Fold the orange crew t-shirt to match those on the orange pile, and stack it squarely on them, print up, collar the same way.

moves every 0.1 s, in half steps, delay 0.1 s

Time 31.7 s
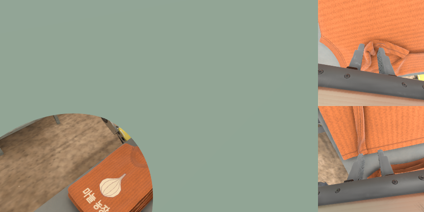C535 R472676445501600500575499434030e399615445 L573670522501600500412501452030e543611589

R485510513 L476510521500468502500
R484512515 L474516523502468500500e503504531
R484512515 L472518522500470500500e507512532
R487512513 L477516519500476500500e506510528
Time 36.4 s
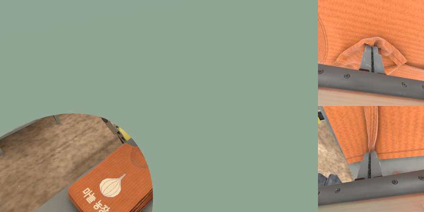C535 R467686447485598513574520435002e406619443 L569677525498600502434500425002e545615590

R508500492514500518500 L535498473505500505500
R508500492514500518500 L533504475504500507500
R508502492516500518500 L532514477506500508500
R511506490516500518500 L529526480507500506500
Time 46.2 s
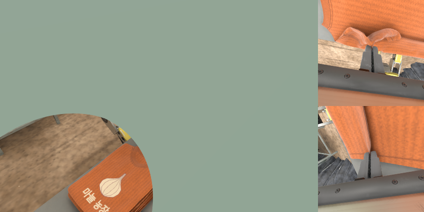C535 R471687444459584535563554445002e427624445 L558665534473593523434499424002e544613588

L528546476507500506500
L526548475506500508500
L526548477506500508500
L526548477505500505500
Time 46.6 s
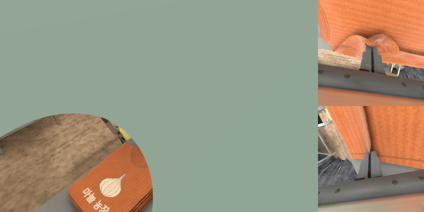C535 R471687444459584535563554445002e427624445 L564676529467590528435500424002e544622575

L524548479505500505500
L518540484
L513528491501500502500
L507514496
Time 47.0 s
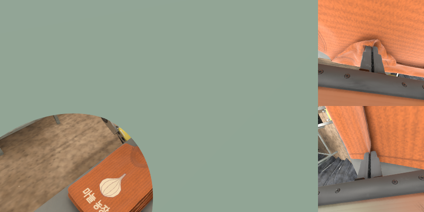C535 R471687444459584535563554445002e427624445 L568684525464589530435499424002e542630565

hold
hold
hold
hold
L512500495497502493500
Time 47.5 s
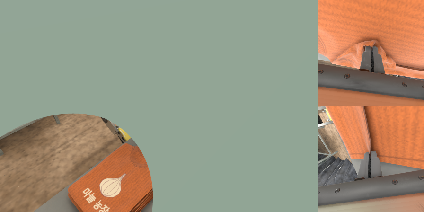C535 R471687444459584535563554445002e427624445 L568685525465589530435499424002e542631564

L519500490493502488500
L514500493
hold
hold
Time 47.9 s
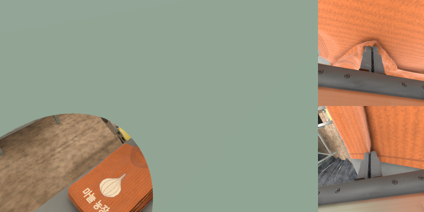C535 R471687444459584535563554445002e427624445 L571685524469591527434500425002e542630564

hold
hold
hold
R500500500500500500522 L500500500500500500524
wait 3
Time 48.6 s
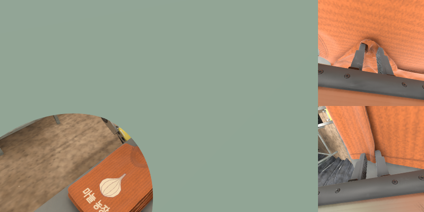C535 R471687444459584535563554445024e427624445 L571685524470591527434500425026e542630564

hold
hold
R505498497495500495500 L506500493495500495500
R508494492491500487500 L513498487490498489500
R513484487488500483500 L521492482485498484500
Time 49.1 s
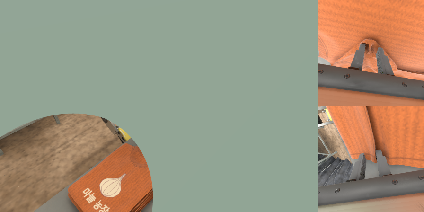C535 R472687443461586533565551443024e425623445 L572685523472593525434500425026e542629565

R518476484484500482500 L524488477482500479500
R523472483482500481500 L527482473481500477500
R525470479484500480500 L529476474481500477500
R526468477484500480500 L528474476481500477500
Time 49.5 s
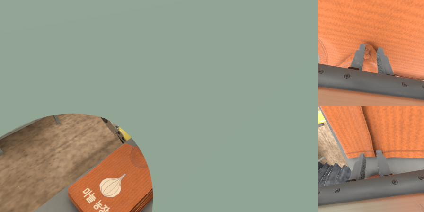C535 R476682440474594522571534438024e421619445 L577682518487598512434500425026e543624570

R528466476484500482500 L525472479481500477500
R530466476485500484500 L525466481480500479500
R531466472485500484500 L525464481480500479500
R534464471486500482500 L523460481481500477500e497468530
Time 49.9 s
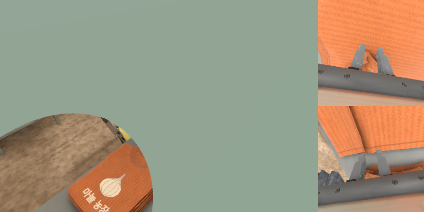C535 R482674434487599511574517435024e420615446 L583675513503600497434500424026e544619577

R536464471486500482500 L519458482481500477500
R528470476489500487500 L516464485484500482500
R521480482492500492500 L513474491488500489500
R511490490495500495500 L505484495495500495500
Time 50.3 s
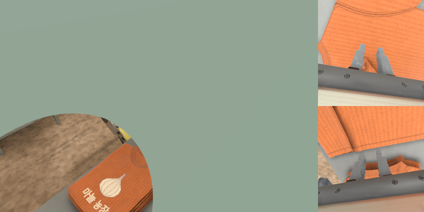C535 R489667428498600501575503434024e421613448 L587667509518597484434500424026e543613582

R503496497 L500496498
hold
R500500500
hold
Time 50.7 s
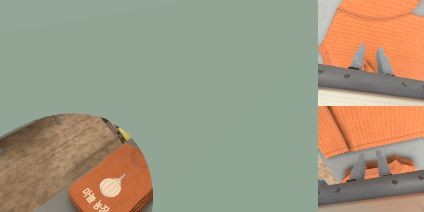C535 R490666427500600500575500434024e421613448 L587666509519597483434500424026e543613582

hold
L500500500 B504500500
B514500500
B529500500
L502504499500500500500 B543500500
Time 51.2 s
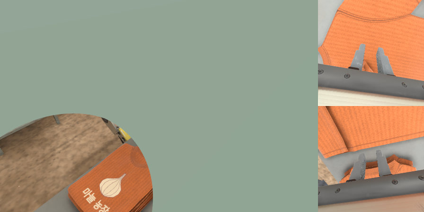C535 R493666425500600500575500434024e425613444 L590665506520597483434500425026e548613578

B552500499
B556500499
B555500500
B549500500
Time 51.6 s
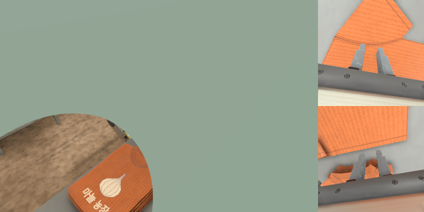C535 R510666410500600500575500434024e443613428 L608666491520597483434500425026e566613563

B538500500
B524500500
L498496501 B510500500
hold
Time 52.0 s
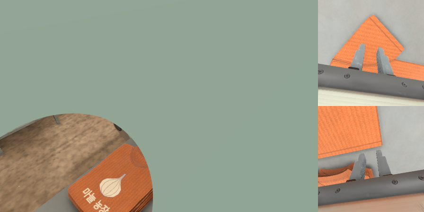C535 R522666400499600500575501434024e452613420 L619666481519597483434500425026e575613554

hold
hold
hold
hold
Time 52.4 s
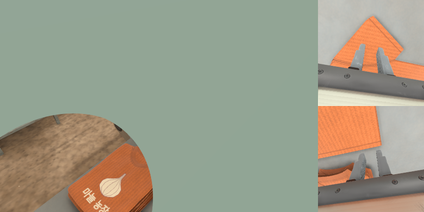C535 R521666400500600500575500434024e452613420 L619666481519597483434500425026e575613555

R502512499500500500504 L508510492499500498500
R505526495 L518522484497500495500
R506538491 L524534475495500495500
R506542491 L530538470494500492500
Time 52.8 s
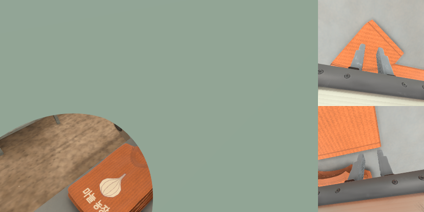C535 R522671399499600500575500434028e453615420 L622670478522596481434500425026e575616552

R508544492 L532540469494500492500
R508546492 L532538471494500492500
R506538493 L526530475493500494500
R503524495 L519522482495500495500
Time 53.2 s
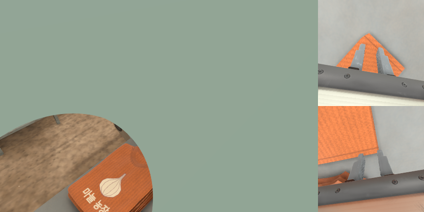C535 R523680397499600500575501434028e455619419 L628678472527593476434500425026e575622546

R502512499 L511510490
hold
R500500500
hold
hold
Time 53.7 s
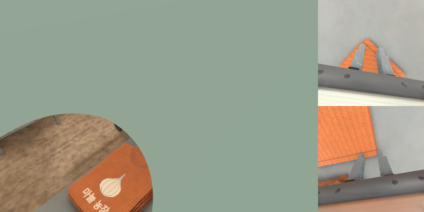C535 R524682397499600500575500434028e455620418 L630679470528593476434500425026e575624544

hold
R498502500 L504506501
R496506499 L506514499
R496512499 L509520498
R494516499500500498500 L511522498
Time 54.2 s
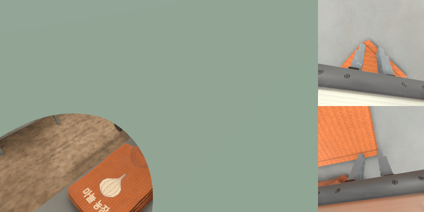C535 R523683397500600500575500434028e455620418 L631682470528593476434500425026e575626543

R494518501 L509522498
R496520501 L507522497
R498522500 L505522497
R498522500 L502522499
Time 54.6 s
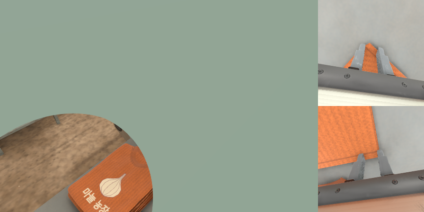C535 R522688397500600500575500434028e453622417 L633687470528593476434500425026e575629542

R500518502 L502518499
R500512502 L502512500
R500506502 L500506500
L500504500
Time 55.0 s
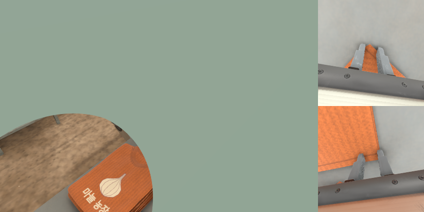C535 R522690397501600500575500434028e453623417 L633690470528593475434500425026e575630541

R500506500
hold
hold
L500504500
hold
hold
hold
L500506500
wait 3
R500504500500500500493 L500504500500500500493
hold
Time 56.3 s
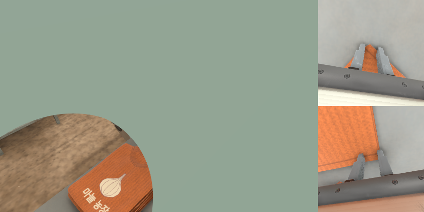C535 R522690397501600500575500434028e453623417 L633690470528593475434500425026e576630542

R500506500500500500493 L502506500500500500493
hold
R500506500500500500495 L502504500502500500495
hold
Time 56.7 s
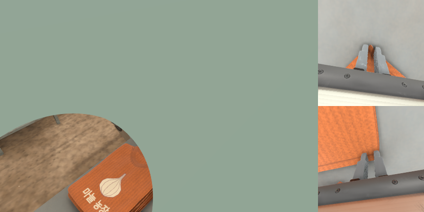C535 R522690397501600500575499434009e453623417 L633690470528593475434500425009e576630542

R500506498500498500497 L500506498500500500497
hold
R500506500500500500497 L500506500500500500497
hold
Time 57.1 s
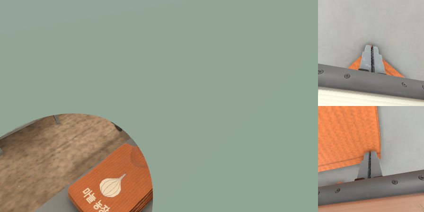C535 R522690397501600500576499435000e453623417 L633690470528593475434500425002e576630542

hold
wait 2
L500506500502500500504
hold
hold
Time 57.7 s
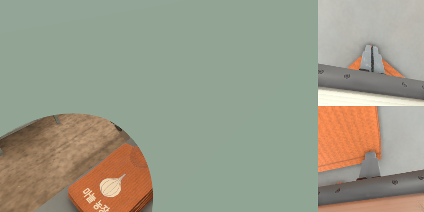C535 R522690397501600500576499434000e453623417 L633690470529593475434500425003e576630542

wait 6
R498498501501500502500
R497494505
R499494504501500502500
hold
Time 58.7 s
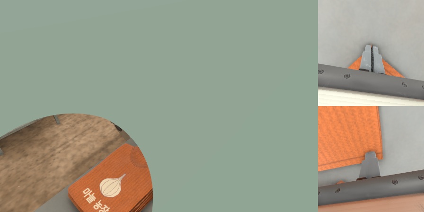C535 R521689398500600500575500434000e453623417 L633690470529593475434500425003e575630542

R500500500
hold
R500500500500500500540
R500498502500500498540
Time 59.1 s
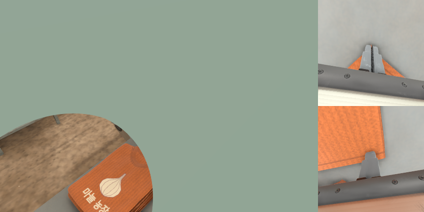C535 R521689398499600501575501434000e453623417 L633690470529593475434500425003e575630542

R499498504500500498532
R499498504
R500500502
R500506500
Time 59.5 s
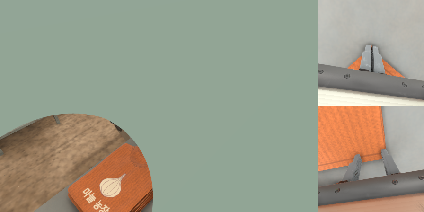C535 R521689399500600501576500434044e452622417 L633690470529593475434500425003e575630542

R500510500
R500510500
R500510500500500502500
hold
